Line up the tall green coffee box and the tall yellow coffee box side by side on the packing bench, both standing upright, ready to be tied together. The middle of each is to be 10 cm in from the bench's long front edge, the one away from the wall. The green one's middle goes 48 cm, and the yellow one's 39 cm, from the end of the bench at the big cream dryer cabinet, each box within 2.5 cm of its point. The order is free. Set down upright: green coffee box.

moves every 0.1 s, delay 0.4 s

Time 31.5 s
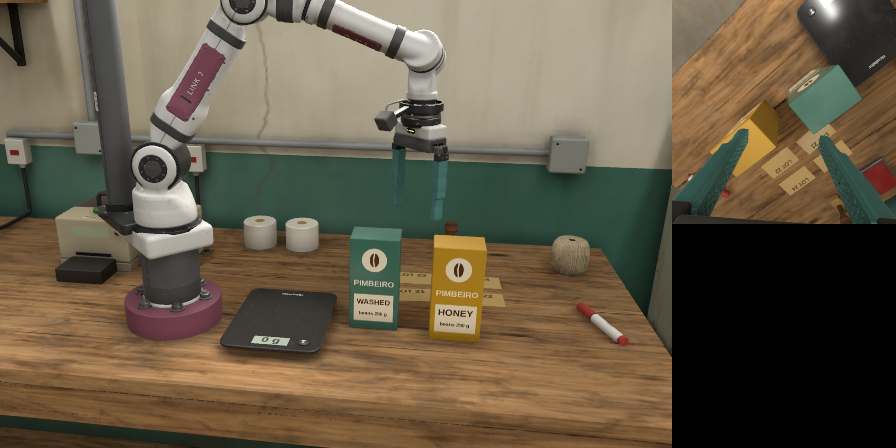C519 R535584504500600500440500580080

hold
R497500501500504500500
R493501502500510500500
R489502503500515500500
R487502504500518500500
R486503504500519500500
R486503504500519500500
R486504504500519500500
R486504505500519501500
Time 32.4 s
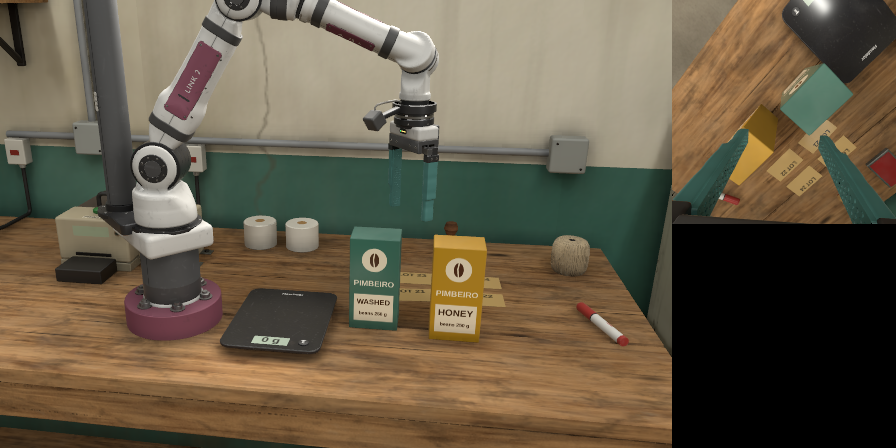C519 R532584505500600500453500588080

R487504505500519501500
R487505504500520500500
R487505503501519500500
R488505503501517500500
R492503502500511501500
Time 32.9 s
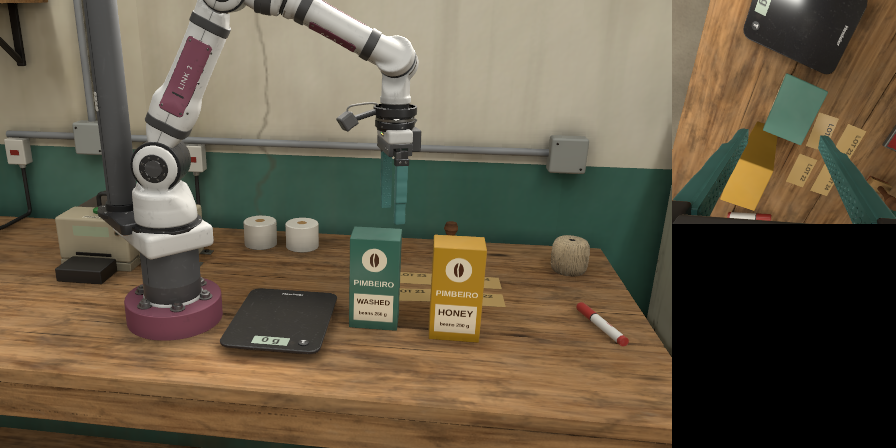C519 R525586507500600500482500598080

R497501501500505501500
hold
hold
R500506500
R500514500
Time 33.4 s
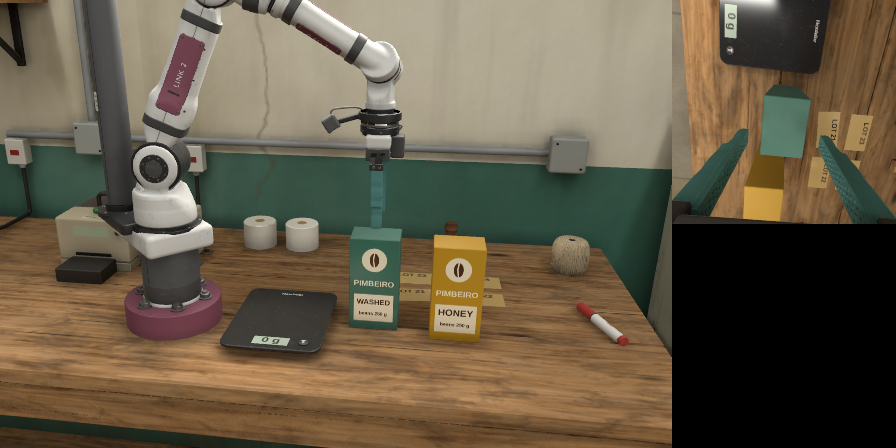C519 R519588509500600500513500599080

R499525501
R500533501500499499500
R500534500
R500529500
R500522500
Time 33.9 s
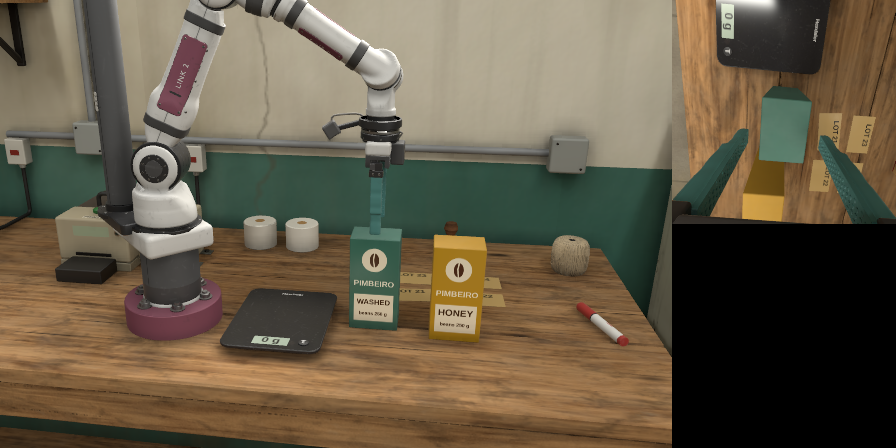C519 R519592509500600500514500599080

R500516500
R500509500
hold
R500500500
R500500500500500500477
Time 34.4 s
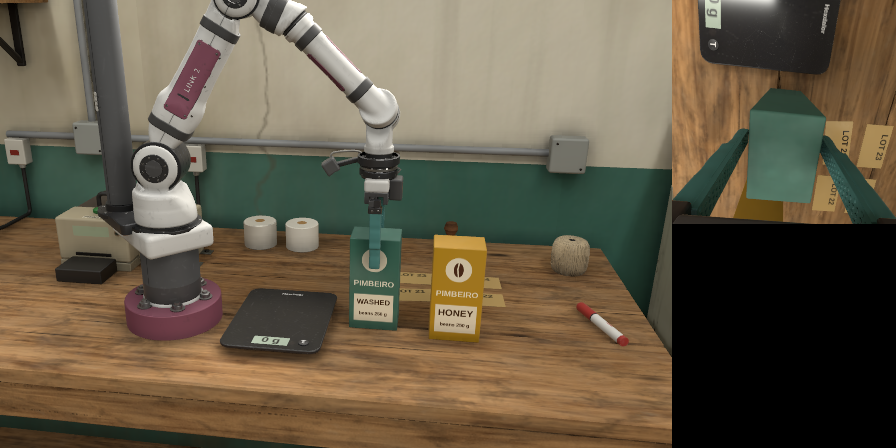C519 R519606509500600500513500599080

hold
hold
hold
hold
hold
hold
